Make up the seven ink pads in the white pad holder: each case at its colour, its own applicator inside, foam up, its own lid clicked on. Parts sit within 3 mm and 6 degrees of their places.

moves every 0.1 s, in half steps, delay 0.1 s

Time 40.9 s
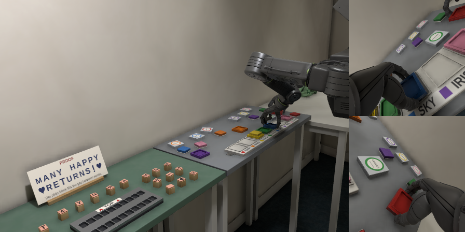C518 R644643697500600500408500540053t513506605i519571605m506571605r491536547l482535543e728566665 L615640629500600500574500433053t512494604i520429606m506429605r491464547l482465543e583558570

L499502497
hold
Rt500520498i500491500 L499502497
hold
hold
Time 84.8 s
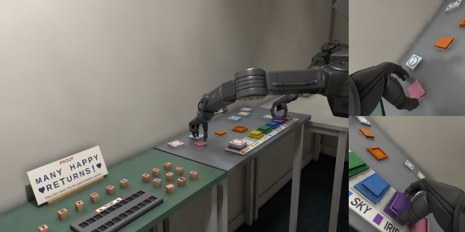C518 R629635644500600500425500567037t513512605i520562605m505562606r492536547l482535543e702559668 L524636584500600500550500413052t512493604i520429605m505428605r491467556l482468550e559562499

hold
hold
Rt502521496i499490498m500490497
hold
R503498499
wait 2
R502502501 L504506498
R499504504 L506516499
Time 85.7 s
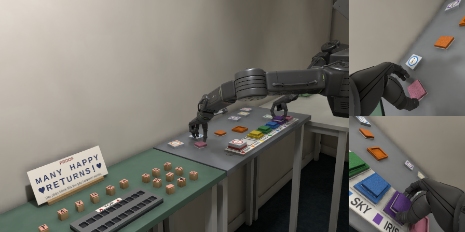C518 R629635644500600500425500567037t513512605i520562605m505562606r492536547l482535543e702559668 L524636584500600500550500413052t512493604i520429605m505428605r491467556l482468550e559562499

R499508504500498500500 L506528499
R501510503 L504532501t500496500i500503500m500503500
R502512501 L503530499t500494500i500506500m500505500
R503510499 L503524499
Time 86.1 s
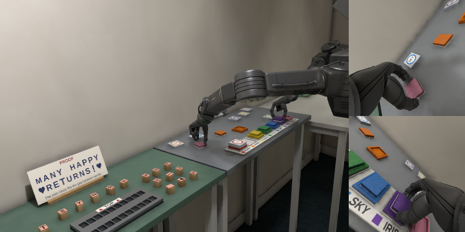C518 R629636644500600500425500566037t513512605i520562605m505562606r492536547l482535543e702560668 L524640584500600500550500413049t512491604i520430605m505429605r491467556l482468550e559564500

R503508499 Lt500495500i500505500m500505500
Lt500496500i500505500m500505500
Li500502500m500505500
Lt500501500i499500500m501500500
